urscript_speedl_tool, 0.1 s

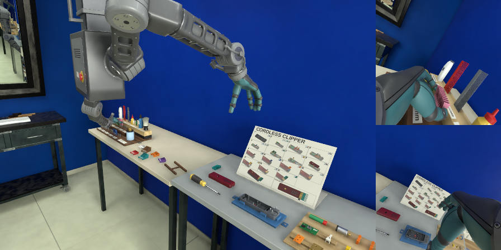R 216 193 857, 0 100 0, 83 0 55, 96, tips 15 -12 123, 21 106 124, 4 106 125, -13 107 122. L -564 576 1899, 62 38 68, 69 13 -71, 27, tips 15 -18 124, 15 -76 125, 6 -45 63, -10 -42 56. Base. Camera 1534, 1 30 95, 100 -3 0

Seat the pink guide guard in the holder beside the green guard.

speedl(in_tool([0.000, 0.000, 0.000, 0.00, 0.00, 0.00]), a=5) # right
rq_move(0) # right
set_thumb([0.000, 0.000, 0.000]) # right
set_index([0.000, 0.000, 0.000]) # right
set_middle([0.000, 0.000, 0.000]) # right
set_ring([0.000, 0.000, 0.000]) # right
speedl(in_tool([-0.001, -0.010, 0.010, 0.00, 0.00, 0.00]), a=5) # left
rq_move(223) # left
set_thumb([-0.010, -0.001, 0.000]) # left
set_index([0.000, 0.000, 0.000]) # left
set_middle([0.000, 0.000, 0.000]) # left
set_ring([0.000, 0.000, 0.000]) # left
set_base([0.000, 0.000, 0.00])
